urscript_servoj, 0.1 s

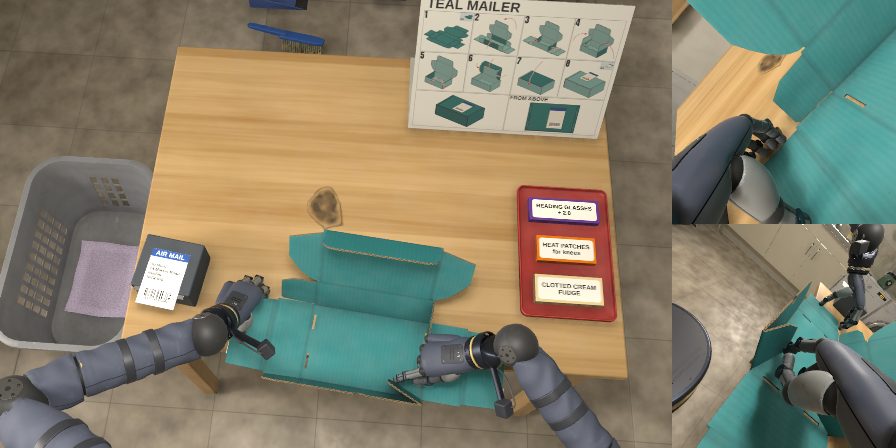R joints 14 45 -29 117 80 -75 -53, 372 -145 765, 0 10 -100, -2 100 10, 0, tips 33 78 94, 28 111 121, 5 41 64, -10 37 59, -22 37 55. L joints 67 61 -99 119 32 -48 61, 475 206 754, 0 0 -100, -95 32 0, 86, tips 13 7 123, 21 -94 125, 4 -93 125, -12 -89 122, -27 -88 110. Torso joints 626. Base. Camera 95 11 2124, 39 3 -92, 5 -100 -1
servoj([0.2454, 0.7827, -0.5030, 2.0429, 1.4001, -1.3109, -0.9183]) # right
rq_move(255) # right
set_thumb([0.033, 0.078, 0.094]) # right
set_index([0.028, 0.111, 0.121]) # right
set_middle([0.005, 0.041, 0.064]) # right
set_ring([-0.010, 0.037, 0.059]) # right
set_little([-0.022, 0.037, 0.055]) # right
servoj([1.1772, 1.0651, -1.7193, 2.0699, 0.5602, -0.8376, 1.0721]) # left
rq_move(27) # left
set_thumb([0.013, 0.007, 0.123]) # left
set_index([0.021, -0.094, 0.125]) # left
set_middle([0.004, -0.093, 0.125]) # left
set_ring([-0.012, -0.089, 0.122]) # left
set_little([-0.027, -0.088, 0.110]) # left
set_torso([0.626])
set_base([0.000, 0.000, 0.0000])

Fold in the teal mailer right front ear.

servoj([0.2561, 0.7664, -0.5273, 2.0428, 1.3851, -1.3226, -0.9233]) # right
set_thumb([0.033, 0.078, 0.095]) # right
set_index([0.028, 0.112, 0.121]) # right
set_ring([-0.010, 0.038, 0.059]) # right
set_little([-0.022, 0.038, 0.055]) # right
servoj([1.1372, 1.0676, -1.7217, 2.0563, 0.4883, -0.8064, 1.1096]) # left
rq_move(67) # left
set_thumb([0.015, 0.000, 0.124]) # left
set_index([0.021, -0.093, 0.125]) # left
set_ring([-0.013, -0.088, 0.122]) # left
set_little([-0.027, -0.090, 0.109]) # left
set_base([0.000, 0.000, -0.0001])
